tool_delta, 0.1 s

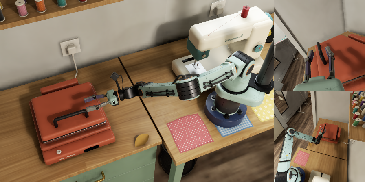R -173 978 744, -96 10 -28, -26 12 96, 38. Camera 1143, 0 77 64, 100 0 0

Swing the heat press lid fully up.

R488502506511505486500
